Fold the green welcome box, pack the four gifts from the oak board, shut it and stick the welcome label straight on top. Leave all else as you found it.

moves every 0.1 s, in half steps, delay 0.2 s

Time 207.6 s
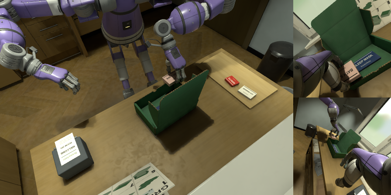C552 R408630367517598497597483484042t515518624i521575625m504575625r488576621e342573433 L516649392500600500442500582050t515487625i523423625m506422625r490457556e572586442

L444508417e437508441
L452516415t500478497e438512449
L464530423e449518462
L479550439
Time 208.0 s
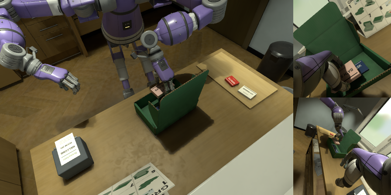C552 R408630367517598497597483484042t515518624i521575625m504575625r488576621e342573433 L501651373500600501442499582050t516487624i523423625m506423625r490457556e555589424

L493564454
L502570470
L507562483
L506548492e494522501
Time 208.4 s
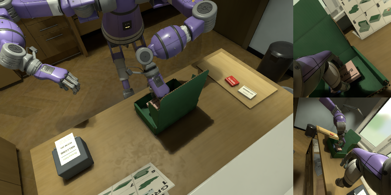C552 R408630367517598497597483484042t515518624i521575625m504575625r488576622e342573433 L498661363500600501442499582050t515487625i523423625m506423625r490457556e548594420

L504530498
L502516501
L502508501
hold
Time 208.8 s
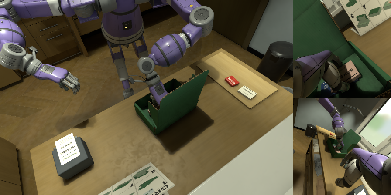C552 R408630367517598497597482484042t515518624i521575625m504575625r488576621e342573433 L499670362500600500442500582050t515487625i523423625m506423625r490457556e546599420

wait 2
L500500500t500487499i500506500m500505499
Lt500499500i500501500m500501500
Lt500501500i500499500m500499500
Lt500501500i500498500m500499500
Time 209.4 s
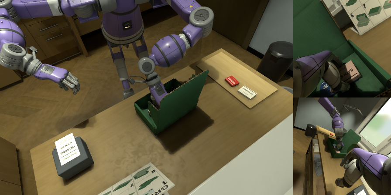C552 R408630367517598497597482484042t515518624i521575625m504575625r488576621e342573433 L499671362500600500442500582050t515488625i523423625m506423625r490457556e546600420

Lt500501500i500498500m500498500
Lt500502500i500497500m500497500
Lt500507500i500492500m500492500r500501503
Lt500505500r500501505
Lt500503500r500501506
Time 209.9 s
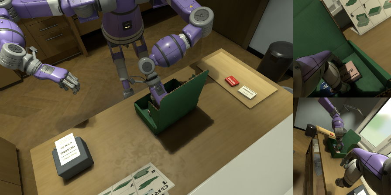C552 R408630367517598497597482484042t515518624i521575625m504575625r488576622e342573433 L499671362500600500442500582057t515491625i523419625m506419625r490457556e546600420

Lm500498500r500501506
L499486502t500499500r500501505
L497460508
L497434518
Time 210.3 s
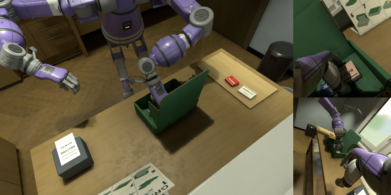C552 R408630367517598497597482484042t515518624i521575625m504575625r488576621e342573433 L499671362500600500442500582067t515495625i523413626m506413625r490459563e546600420

L500426532r500500501e523454506
L508430547
L523450565
L538470578
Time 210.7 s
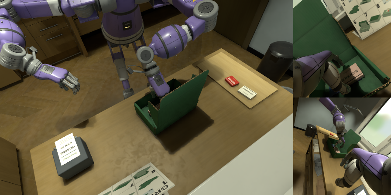C552 R408630367517598497597482484042t515518624i521575625m504575625r488576621e342573433 L499656368500600500443500582067t515494625i523413626m506413625r490459566e551591422

L550484586
L560490586501504498500e567488564
L569496580501510498500e571486579
L578496562502516501500e578482598
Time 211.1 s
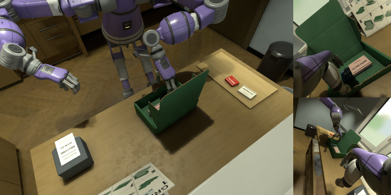C552 R408630367517598497597482484042t515518624i521575625m504575625r488576621e342573433 L507651383500600499443500582067t515494625i523413626m506412625r490459566e560589429

L587498532502524501500e571484611
L594496512502528501500e563484620
L595498515503530500500e554486626
L584500523500532500500e540490624
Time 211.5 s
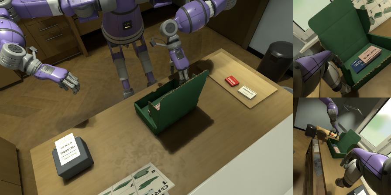C552 R408629367517598497597482484042t515518624i521575625m504575625r488576621e342573433 L524650393500600500455500589067t515494625i523413625m506412625r490459566e576586448

L569500531500534500500
L551500536500536500500
L538502539500538500500
L536502532500538500500
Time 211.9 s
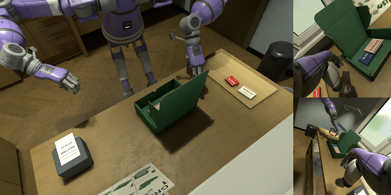C552 R408630367517598497597482484042t515518624i521575625m504575625r488576621e342573433 L541650399500600500480500598067t515494625i523413626m506412625r490459566e586584479

L539504518500538500500
L545504505500538500500
L550502498500538500500
L553502498500538500500
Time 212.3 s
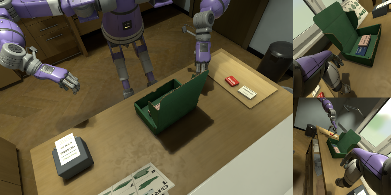C552 R408630367517598497597482484042t515518624i521575625m504575625r488576621e342573433 L548651403500600500505500600067t515494625i523413626m506412625r490459566e586584490

L553502498500538500500
L550502498500538500500
L551502497500538500500
L550504498501538498500
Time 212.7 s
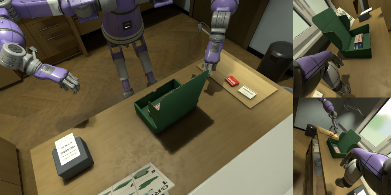C552 R408630367517598497597482484042t515518624i521575625m504575625r488576621e342573433 L559651403500600500531500595067t515494625i523413626m506412625r490459566e585584495

L548504497501538498500
L548502497500540500500
L550502498500540500500e503496465
L550502498500538500500e502496460
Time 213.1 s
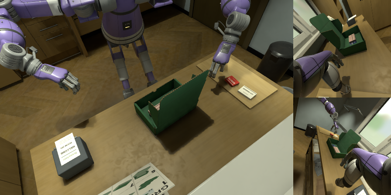C552 R408630367517598497597482484042t515518624i521575625m504575625r488576621e342573433 L569652402500600500556500583067t515494625i523413626m506412625r490459566e586584493

L551502497500538500500e500498458
L550504498500538500500
L550504498501538498500
L548504497501536498500
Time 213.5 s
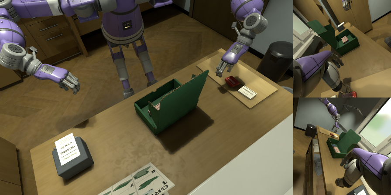C552 R408630367517598497597483484042t515518624i521575625m504575625r488576621e342573433 L581652402499600500579500562067t515494625i523413626m506412625r490459566e586584482

L544508497500534500500
L536510498500528500500
L523512499500518500500
L510512500501510498500
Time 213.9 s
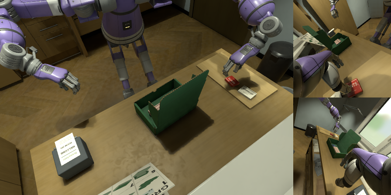C552 R408630367517598497597483484042t515518624i521575625m504575625r488576621e342573433 L589653402499600500590501543067t515494625i523413626m506412625r490459566e585586474

hold
L503502500
L502500501
hold
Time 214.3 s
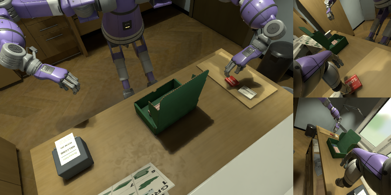C552 R408630367517598497597483484042t515518624i521575625m504575625r488576621e342573433 L592655401500600500593500537067t515494625i523413626m506412625r490459566e584587469

L500500500
L502512501
L502534504
L501554506
L501562506e494522491
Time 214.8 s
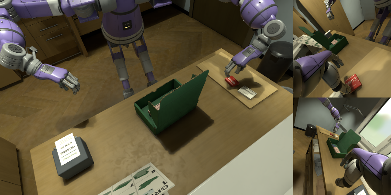C552 R408630367517598497597482484042t515518624i521575625m504575625r488576621e342573433 L592656402500600500593500537067t515494625i523413626m506412625r490459566e584588469

L501558506e494520488
L500544503e495516487
L500534503
L500520500
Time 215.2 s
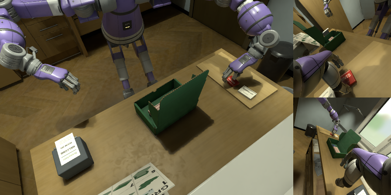C552 R408630367517598497597482484042t515518624i521575625m504575625r488576621e342573433 L592667403500600500593500538067t515494625i523413625m506412625r490459566e583592466

L500510500
hold
hold
Lt500499500i501502500m500502500
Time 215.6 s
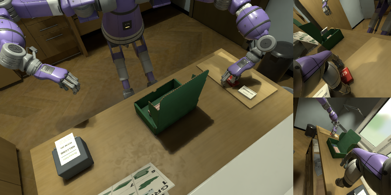C552 R408630367517598497597482484042t515518624i521575625m504575625r488576621e342573433 L592673403500600500593500538067t515494625i523413626m506412625r490459566e582595465

Lt500496500i501504500m500505500
Li500504500
Li500505500m500505500
Lt500497500i500505500m500505500
Lt500497500i500505500m500505500
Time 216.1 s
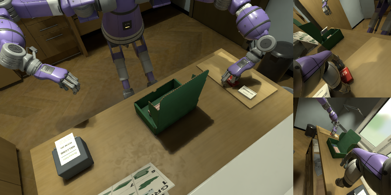C552 R408630367517598497597482484042t515518624i521575625m504575625r488576621e342573433 L592673403500600500593500538059t515491625i524417626m506417625r490459566e582595465

Lt500496500i500505500m500505500
Lt500496500i500505500m500505500
Lt500496500i500505500m500505500
Lt500496500i500506500m500505500
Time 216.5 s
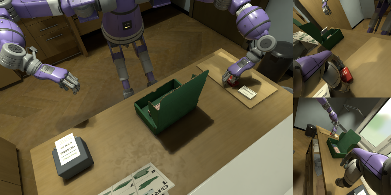C552 R408630367517598497597482484042t515518624i521575625m504575625r488576621e342573433 L592673403500600500593500538050t515488625i524423626m506423625r490459566e582595465

Lt500495500i500505500m500505500
Lt500500499i500501500m500505500
Lt500496499i500502499m500502499
Lt501487498i499506499m500504498r500500498
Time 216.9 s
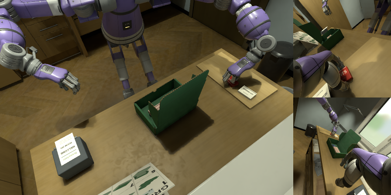C552 R408630367517598497597482484042t515518624i521575625m504575625r488576621e342573433 L592673403500600500593500538043t515485625i524428626m506428626r490459566e582595465

Lt501479497i499509498m500507497r500500497
Lt501478496i499510498m500508497
Lt501479496i499512498m500510497r500500497
Lr500500497
